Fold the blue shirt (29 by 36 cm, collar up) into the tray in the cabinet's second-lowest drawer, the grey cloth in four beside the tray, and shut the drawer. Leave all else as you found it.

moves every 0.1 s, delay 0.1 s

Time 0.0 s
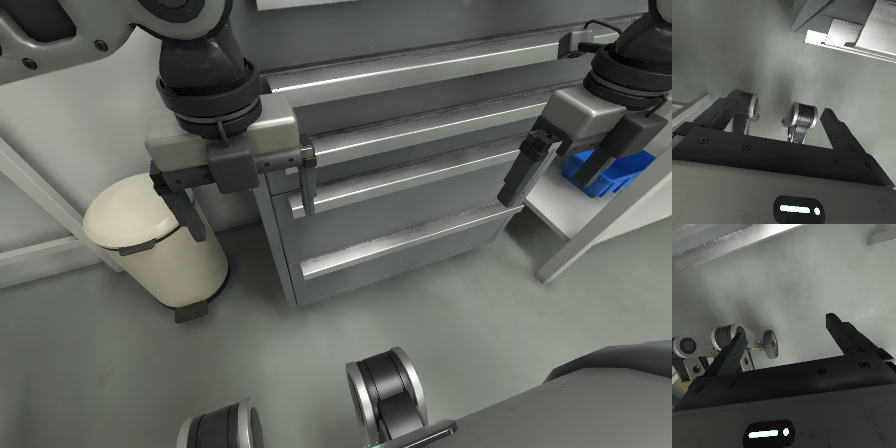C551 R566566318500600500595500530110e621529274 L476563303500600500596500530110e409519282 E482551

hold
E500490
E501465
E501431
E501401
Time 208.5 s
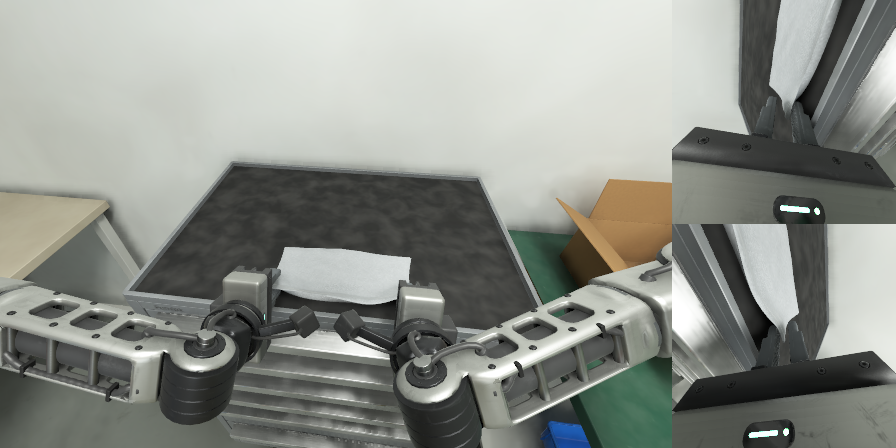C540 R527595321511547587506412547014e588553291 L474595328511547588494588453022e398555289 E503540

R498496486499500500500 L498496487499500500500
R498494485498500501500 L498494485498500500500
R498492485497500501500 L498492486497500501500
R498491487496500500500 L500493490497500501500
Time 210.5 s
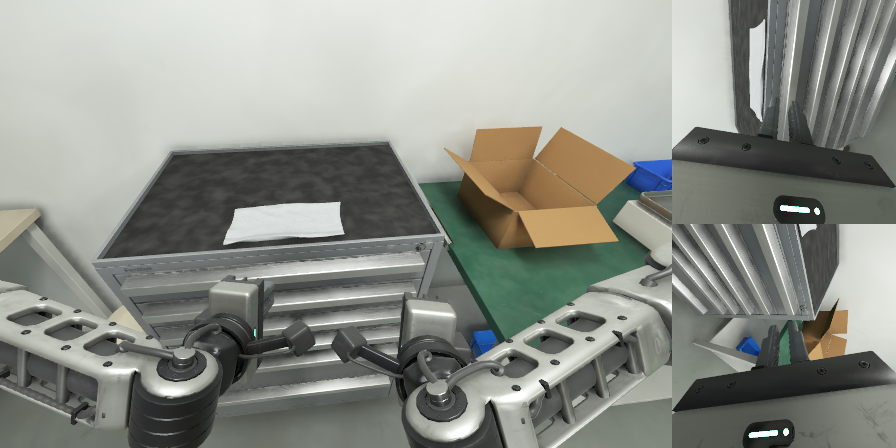C540 R526591312511551585506414551014e587555292 L473592320511550586493586450014e397554290 E503540

R499501502 B493500501
L499501502 B485500511
B470499520
B455499528
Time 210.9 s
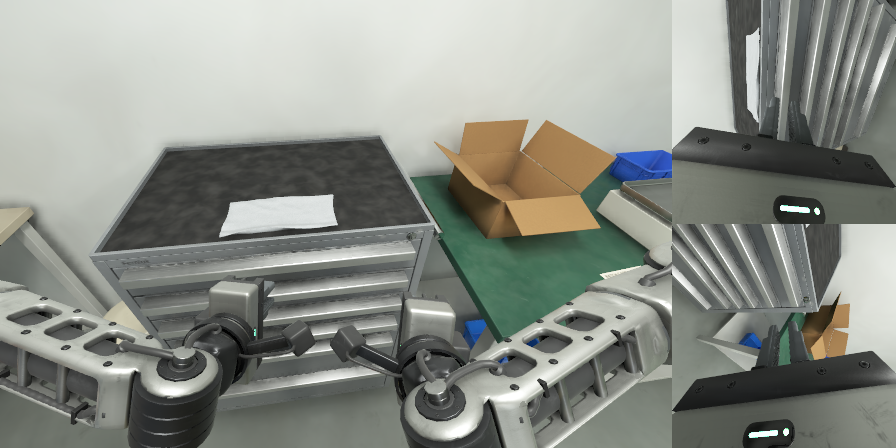C540 R525591312511552585506414551014e586554290 L473592319511551585493586449014e397554288 E503540

R499499497 B445499533
B441498536
B441498536
L500500500 B446498533
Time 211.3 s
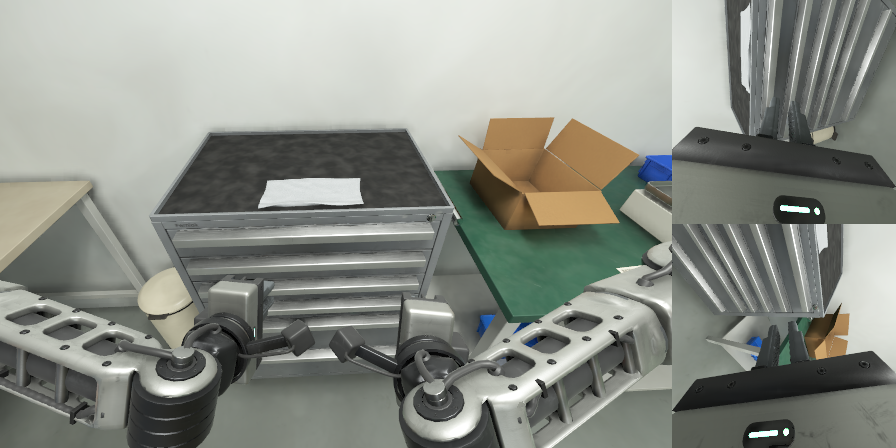C540 R525591312511552585506414551014e586555291 L473592320511551586493586450014e397554289 E503540

B456499527
B469499520
L501501502 B483500511
R501501502
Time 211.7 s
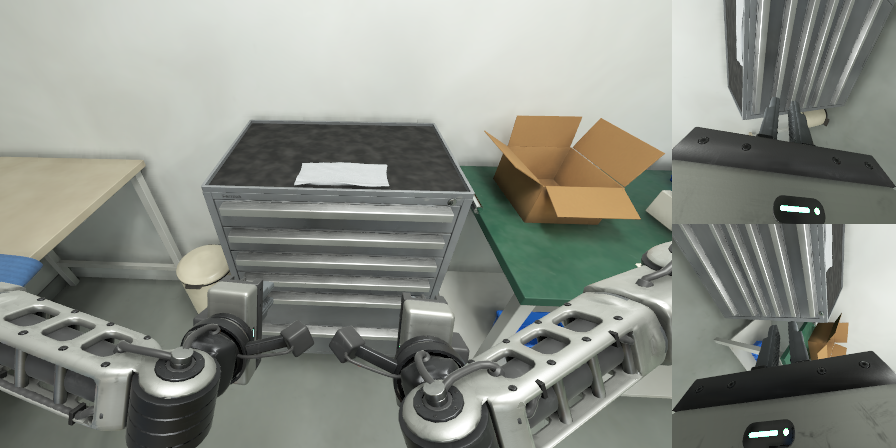C540 R525591312511551585506414551014e586555292 L473592320511550586493586450014e397554290 E503540

hold
hold
hold
hold
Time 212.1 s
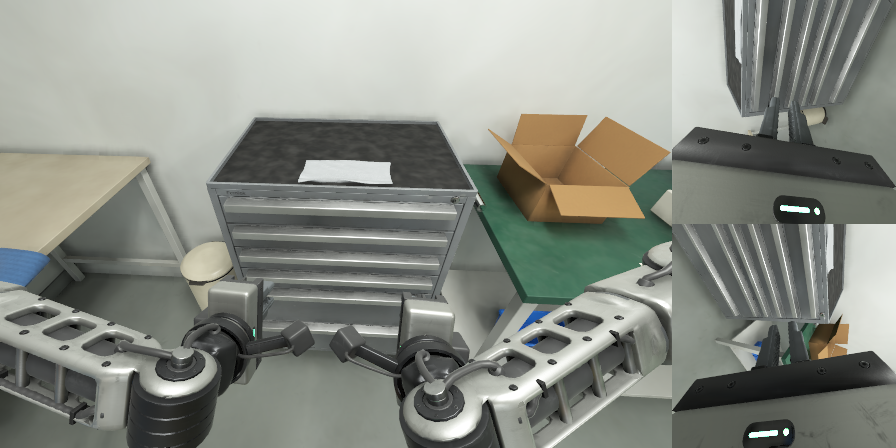C540 R525591312511552585506414551014e586555291 L473592320511551586493586450014e397554289 E503540

hold
hold
R500501500 L500501500
R500503500e500503500 L500503500e500503500
R500507500e500507500 L500507500e500507500
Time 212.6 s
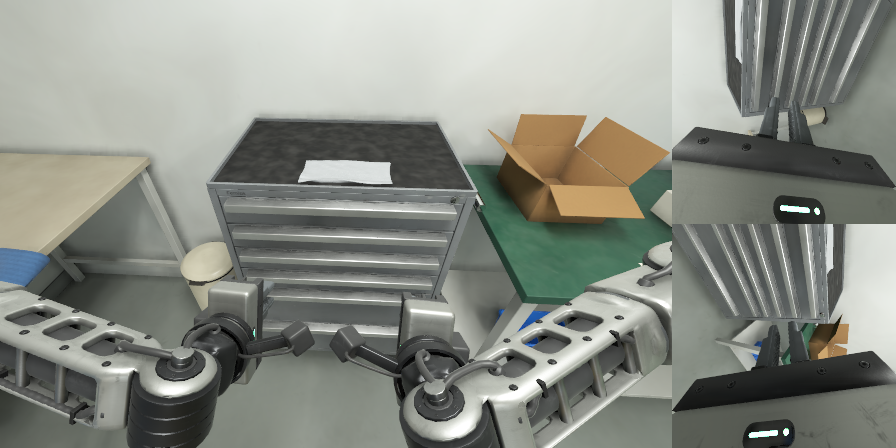C540 R525591312511551585506414551014e586555291 L473592320511551586493586450014e397554289 E503540

R500510500e500511500 L500510500e500511500
R500513500e500514500 L500513500e500514500
R500517500e500517500 L500517500e500517500
R500520500e500519500 L500520500e500519500
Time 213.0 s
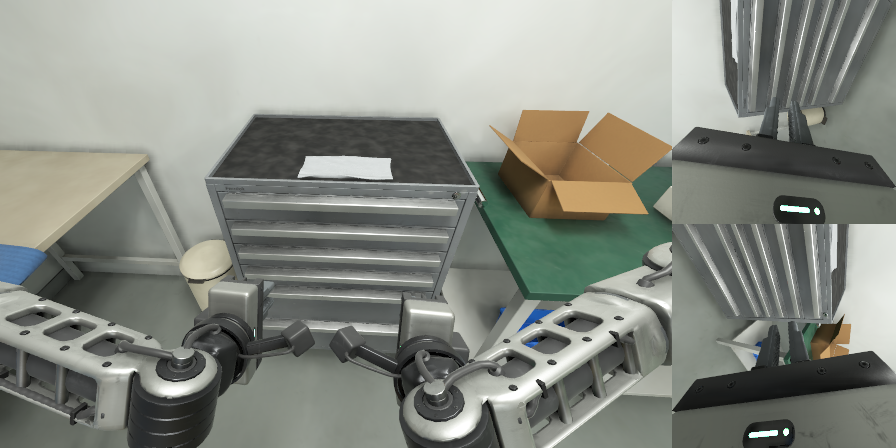C540 R525591312511551585506414551014e586555291 L473592320511551586493586450014e397554289 E503540

R500523500e500521500 L500523500e500521500
R500525500e500523499 L500525500e500523499
R500524500e500522499 L500524500e500522499
R500520500e500520500 L500521500e500520500
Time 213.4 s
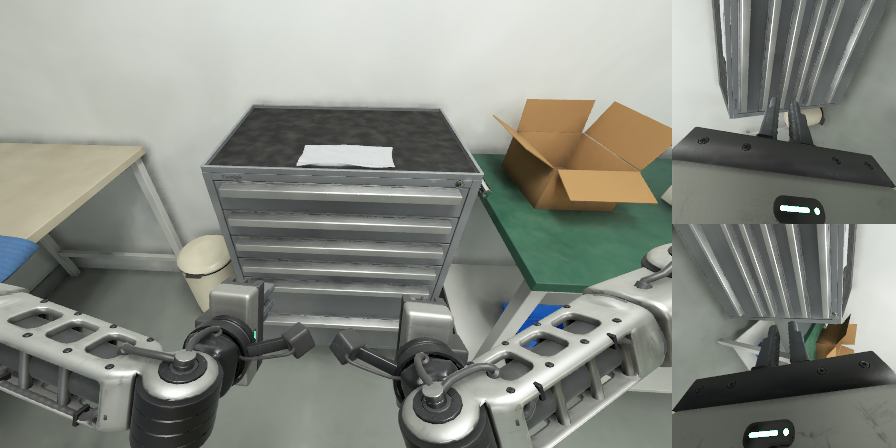C540 R525593312511552585506414551014e586555291 L473593320511551586493586450014e397555289 E503540

R500519500e500520500 L500519500e500520500
R500519500e500520500 L500519500e500520500
R500520500e500520500 L500520500e500520500
R500521500e500520500 L500521500e500520500
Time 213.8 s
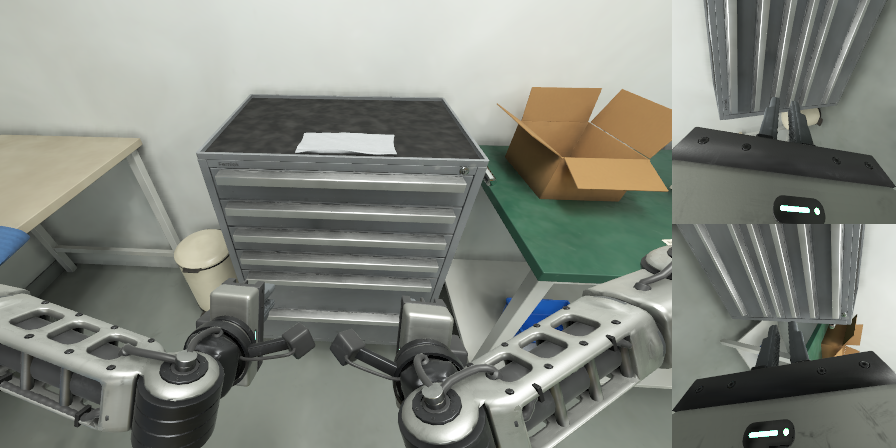C540 R525593312511551585506414551014e586557291 L473593320511551586493586450014e397556289 E503540

R500520500e500520500 L500520500e500520500
R500520500e500520500 L500520499e500520500
R500519500e500520500 L500520499e500520500
R500519500e500520500 L500520500e500520500
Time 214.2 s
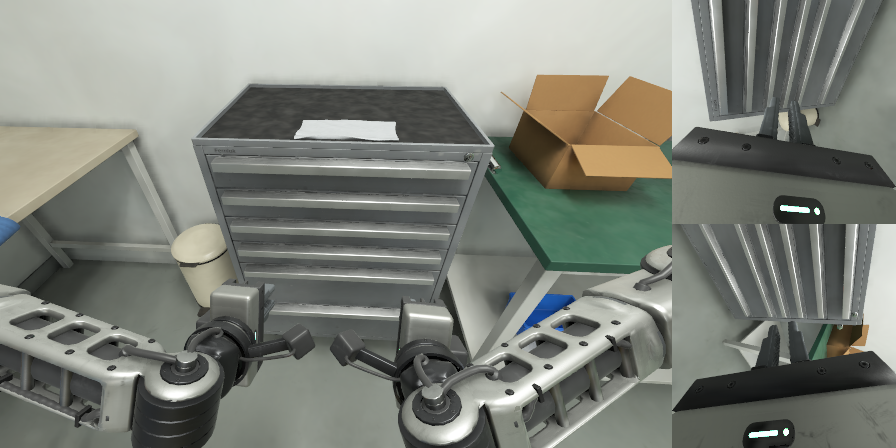C540 R525593312511551585506414551014e586556291 L473594320511551586493586450014e397555289 E503540

R500519500e500520500 L500519500e500520500
R500521500e500520500 L500520500e500520500
R500521500e500520500 L500521500e500520500
R500520500e500520500 L500521500e500520500
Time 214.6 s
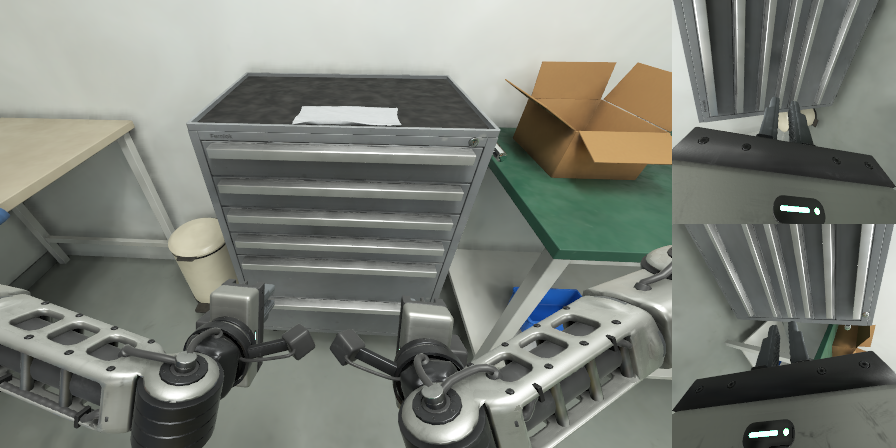C540 R525593312511551585506414551014e586557291 L473594320511551586493586450014e397556289 E503540

R500520500e500520500 L500519500e500520500
R500519500e500520500 L500519500e500520500
R500519500e500520500 L500519500e500520500
R500519500e500520500 L500519500e500520500
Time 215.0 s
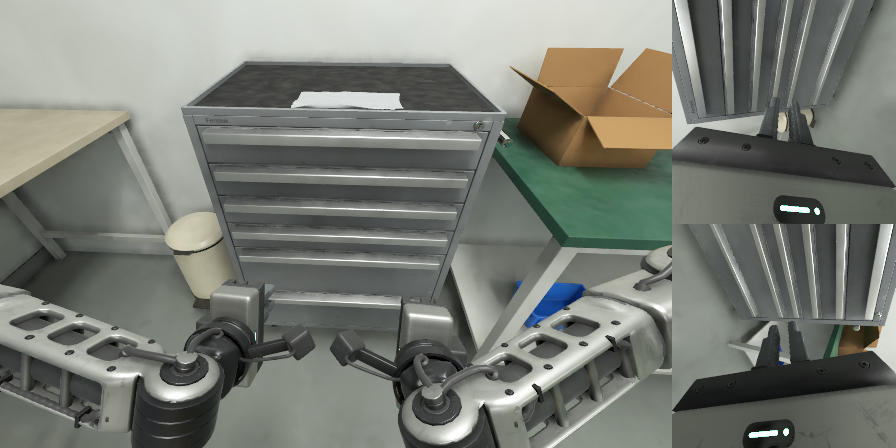C540 R525593312511551585506414551014e586557291 L473594320511551586493586450014e397556289 E503540

R500521500e500520500 L500521500e500520500
R500521500e500520500 L500521500e500520500
R500520500e500520500 L500520500e500520500
R500520500e500520500 L500520500e500520500
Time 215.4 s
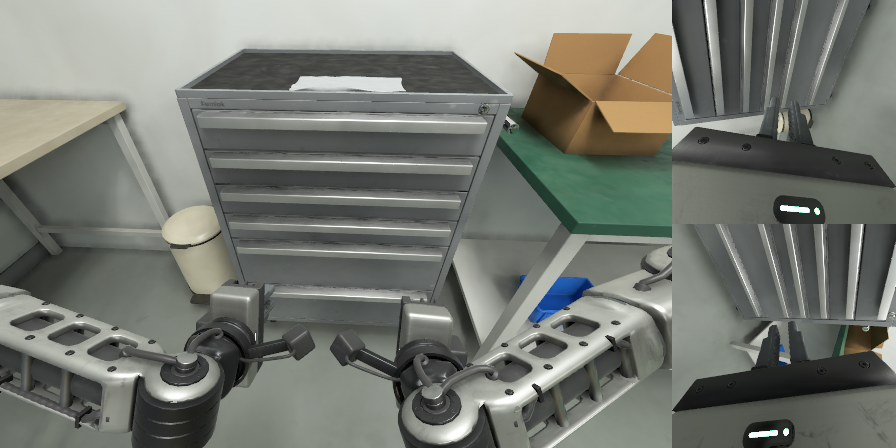C540 R525593312511551585506414551014e586556291 L473594320511551586493586450014e397555289 E503540

R500519500e500520500 L500519500e500519500
R500520500e500520500 L500520500e500519500
R500519500e500519500 L500519500e500519500
R500519500e500519500 L500519500e500519500
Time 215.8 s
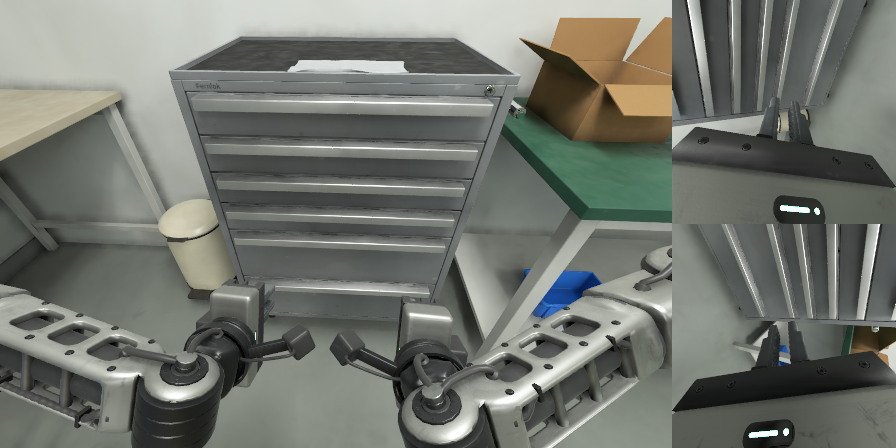C540 R525593312511551585506414551014e586556291 L473594320511551586493586450014e397555289 E503540

R500518500e500519501 L500519500e499519500
R500520500e500520501 L500520500e499521500
R500522500e500522500 L500521500e500522500
R500522500e500522500 L500522500e500522500
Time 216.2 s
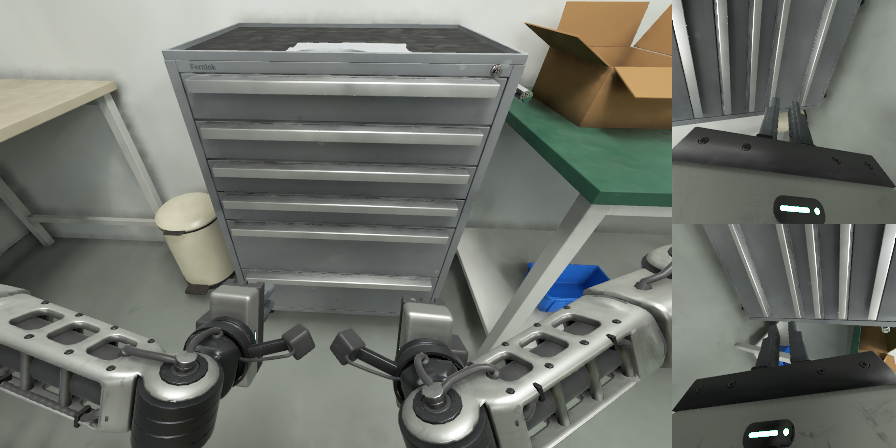C540 R525593312511552585506414551014e586555291 L473593320511551586493586450014e397555289 E503540

R500522500e500522500 L500522500e500521500
R500520500e500521500 L500521500e500521500
R500519500e500520500 L500519500e500520500
R500517500e500518501 L500517500e500519500
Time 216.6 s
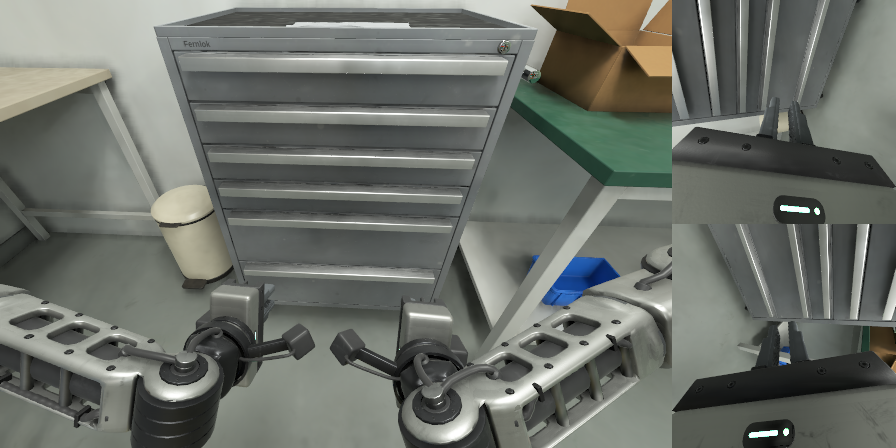C540 R525593312511551585506414551014e586556291 L473593320511551586493586450014e397555289 E503540

R500514500e500517501 L500514500e499516501
R500510500e500513501 L500510500e500512501
R500507500e500508500 L500506500e500507500
R500504500e500503500 L500503500
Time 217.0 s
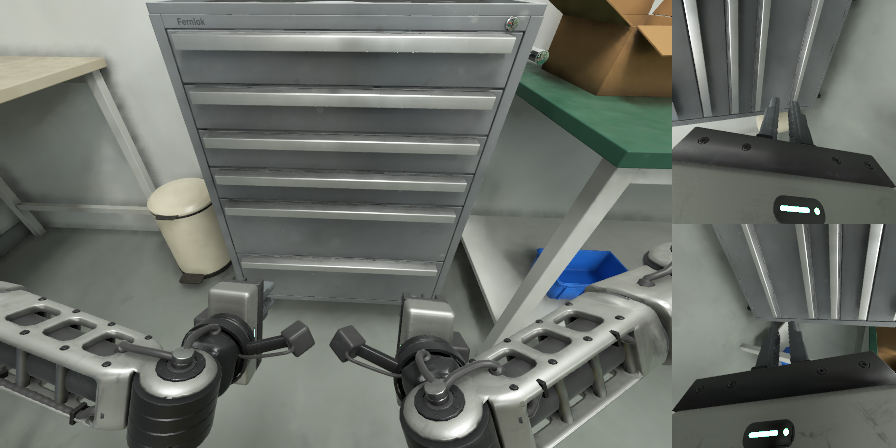C540 R525591312511551585506414551014e586555291 L473592320511551586493586450014e397554289 E503540

hold
hold
hold
E496494
E490483
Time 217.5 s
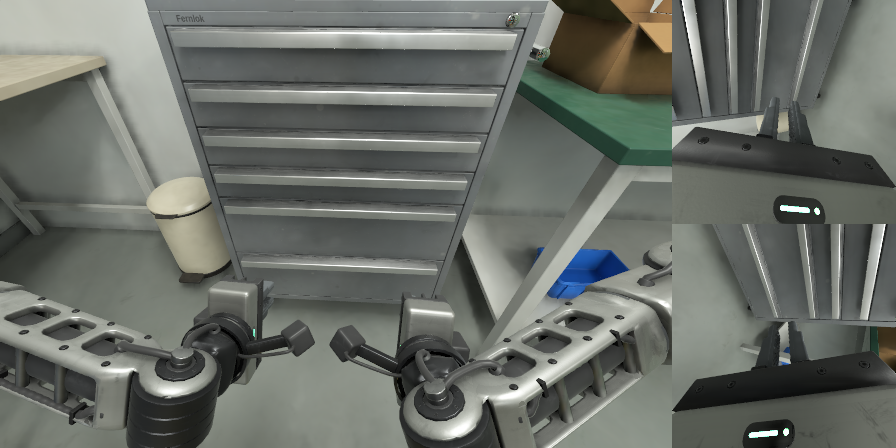C540 R525591312511551585506414551014e586555291 L473592320511551586493586450014e397554289 E503540

E486477
E489481
hold
hold
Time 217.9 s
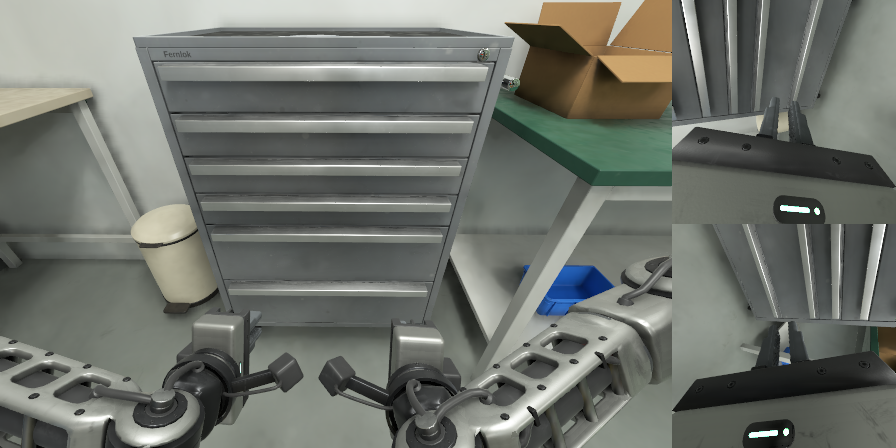C535 R521593312507551585504414551014e583556295 L468593317507551586496586450014e394556283 E500535

hold
hold
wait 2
R503497504 L500504508503499500505
R506494508500499500505 L501509516506499500514
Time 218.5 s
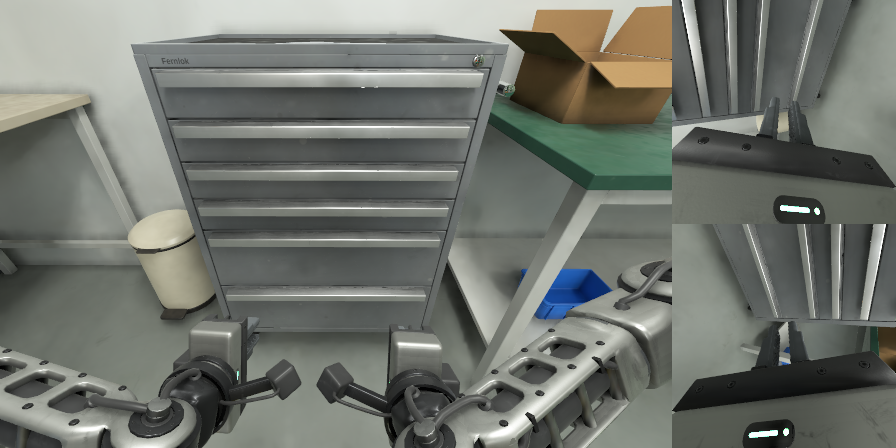C535 R521593313506552585503414551014e583557295 L468594318506550586496587450014e394556283 E500535

R510491513500498500500 L501514524509498500500
R513488516501498500508 L501516530511498499509
R514486518501498500500 L501518534512497499500e511511505
R514486519501498500504 L501518536513497499508e515511507
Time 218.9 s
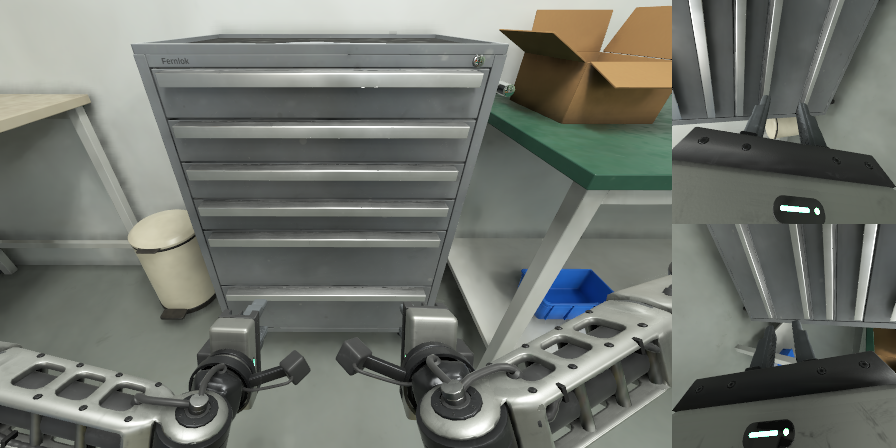C535 R526588318504551586502414551024e590551293 L468600329504537593498593463037e396560283 E500535

R515485520501498500500 L502517537513498500500
R515485520500498500504 L501515537511498500500
R515486519500498500500 L501513538509499499500
R515486519501498500505 L500511540507500499503e515504508
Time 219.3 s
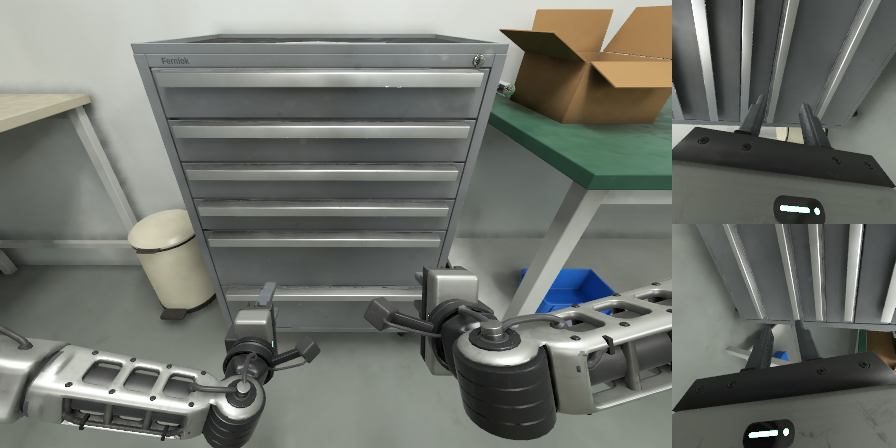C535 R531583326502550586501414550032e601543287 L469606343501521598499598479045e403565286 E500535

R516485519 L500510540506500500500e516502509
R516484519502500500506 L500508540506500500500e517503508
R515485518 L499508540505500500500e518505508
R515485518501500500505 L499509540505500500503e521506508
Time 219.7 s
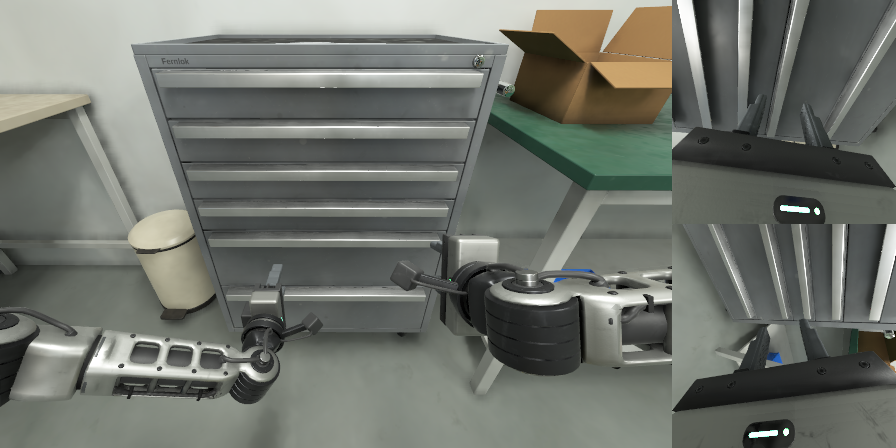C535 R539576335501549587500413549043e609538280 L469611363501510600500600490048e410567289 E500535

R515485518501500500500 L500508539505500500500
R514486517501500500500 L500508536505500500500
R511489513501500500500 L500507530504500500500
R508492509 L500504521503500500500
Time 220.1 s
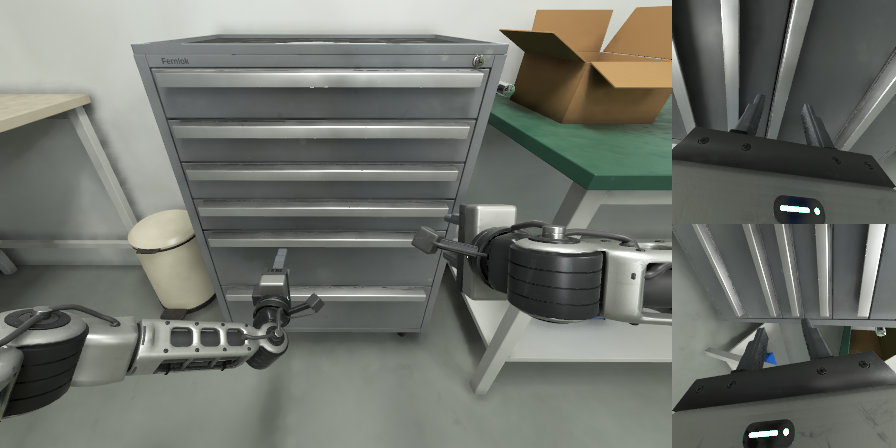C535 R545569343501548588500412548048e613534275 L469615379501502600499600498051e420570292 E500535

R505496505 L500502511
R502499502501500500503
R500500500
hold
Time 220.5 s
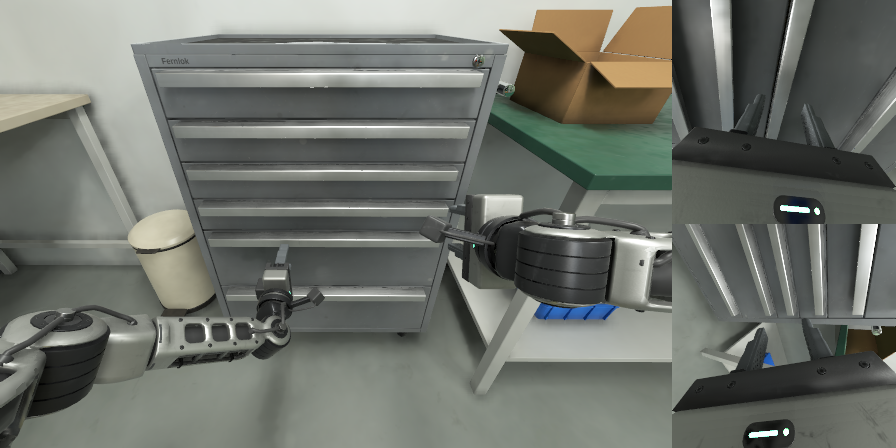C535 R547568345500547588500412547049e615533273 L469615384501500600499600500051e425571293 E500535

hold
hold
L500499508
L500499515
L500499520
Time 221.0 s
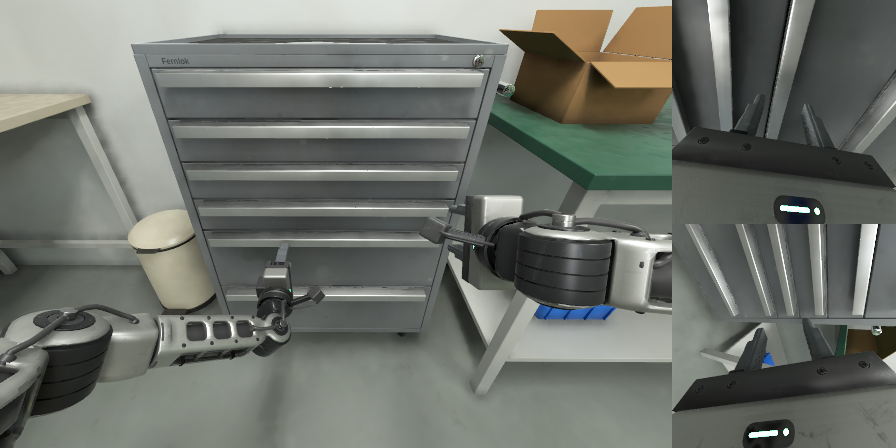C535 R547568344500547589500411547051e615533273 L469615386501500600499600500051e425571293 E500535

L499500521
L500500521
L500500520
L500500517
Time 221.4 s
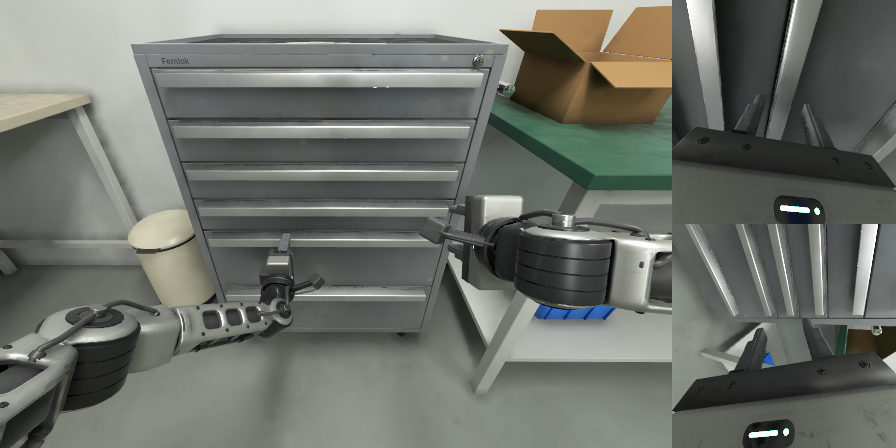C535 R547568344500547589500411547051e615533273 L469615395501500600499600500051e432572294 E500535

L500501512
L500501506
L500500502
hold
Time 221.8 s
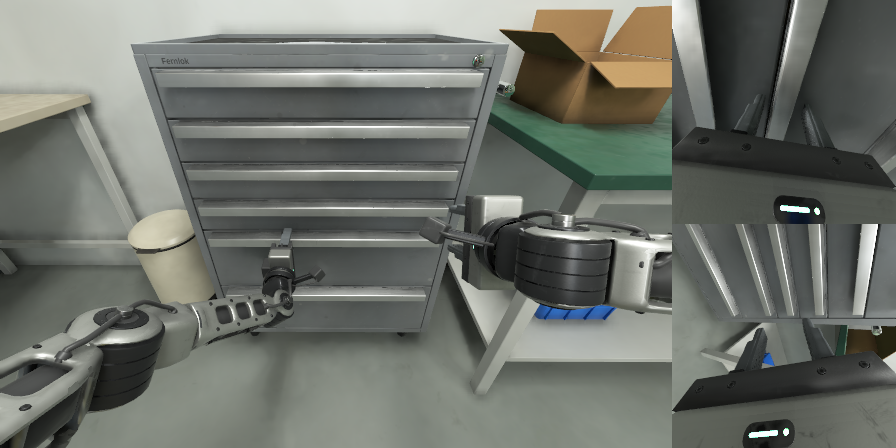C535 R547568344500547589500411547051e615533273 L469615399501500600499600500051e439573294 E500535

L500500500500500499489
L500500500
hold
L500500500500500500480
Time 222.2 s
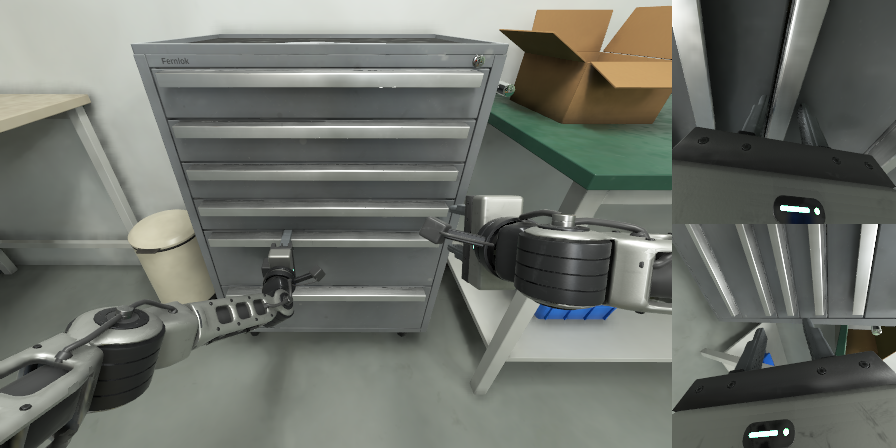C535 R547568344500547589500411547051e615533273 L469615399501500600500600500040e439573294 E500535

hold
L500502499499500500494
hold
hold
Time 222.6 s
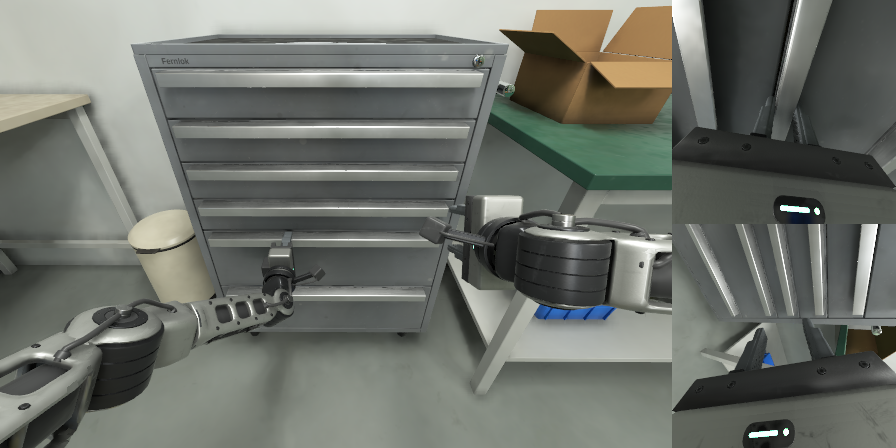C535 R547568344500546589500411546051e615533273 L469614400501500600500600500024e439572295 E500535

L500502500499500500490
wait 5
L500502498
L500502496
L500502494
L500502493
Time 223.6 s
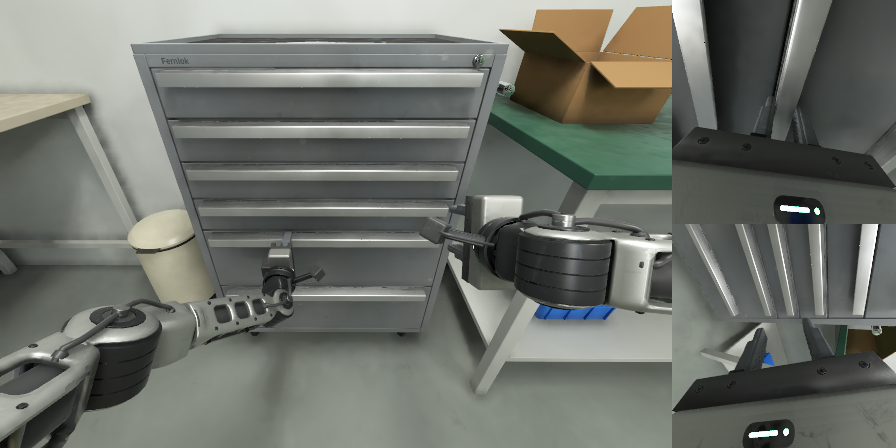C535 R547568344500547588500412547051e615533273 L469614399501500600500600500024e438572294 E500535

L500502490
L500502488e488497501
L501502486
L500502486
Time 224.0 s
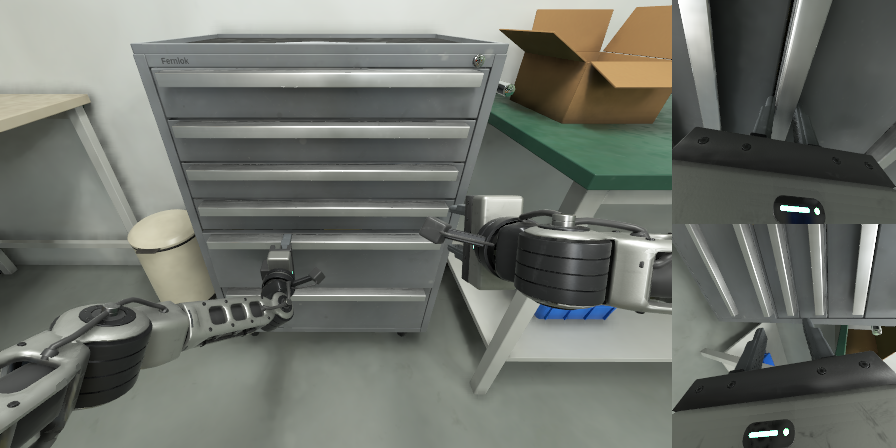C535 R547568344500547588500411547051e615533273 L469614397500500600500600500024e436572295 E500535

L500502486
L500502487
L500502488500500500500
L500502489
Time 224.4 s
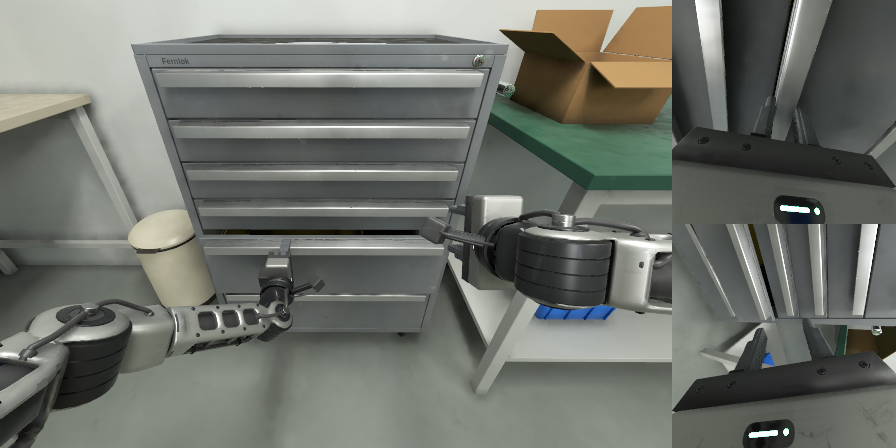C535 R547568344500546589500411546051e615533273 L469615392500500600500600500024e430571294 E500535

L500502492
hold
hold
hold
L500502494
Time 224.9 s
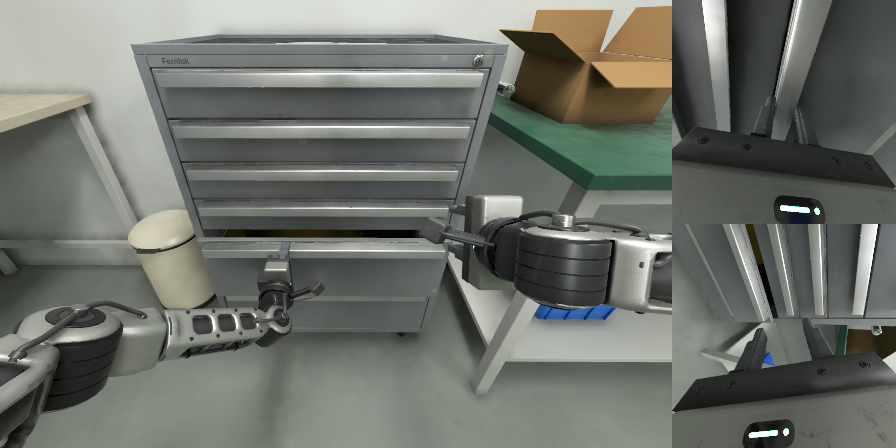C535 R547568344500547589500411547051e615534273 L469615389500500600500600500024e428571294 E500535

L501502489
L501502484
L501501481
L501501477e487499497
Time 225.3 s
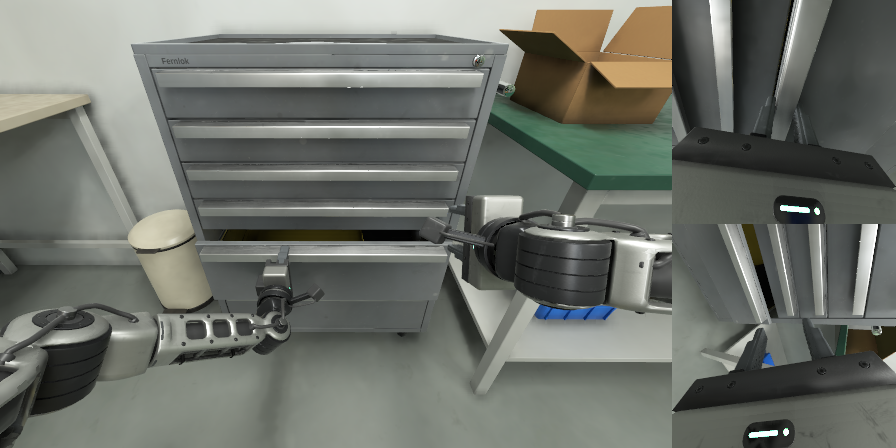C535 R547568344500547589500411547051e615533273 L469615384500500600500600500024e425571293 E500535

L501501474e487499496
L501501473e487500495
L501501472
L501501472
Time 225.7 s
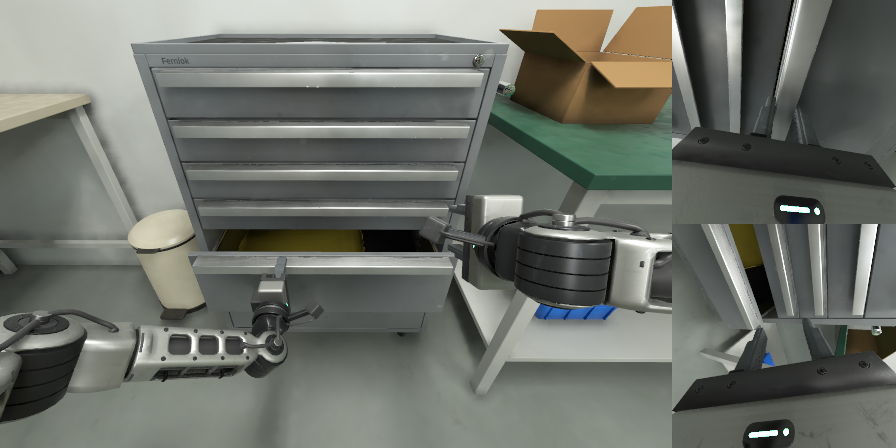C535 R547568344500546589500411546051e615533273 L469614374500500600500600500024e419571291 E500535

L501501472
L501501473
L501501473
L502501472e493502495
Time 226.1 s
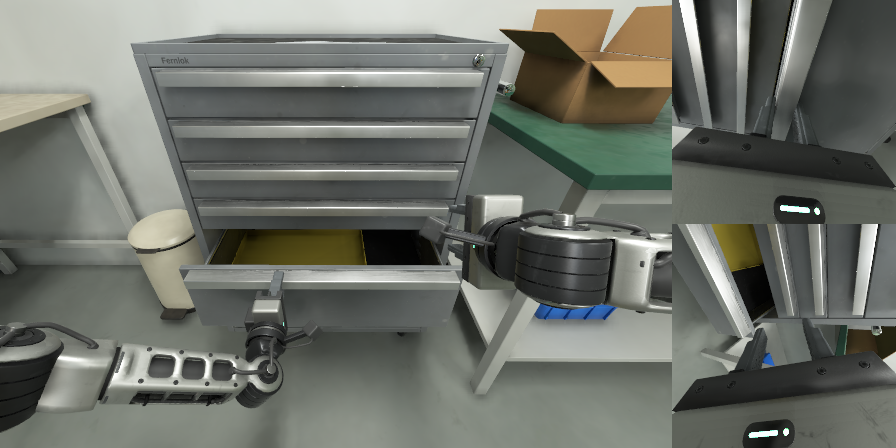C535 R547568344500547589500411547051e615533273 L469614362500500600500600500024e414572288 E500535

L502501472e494501495
L502501472e494503494
L502501472e494504494
L502500472
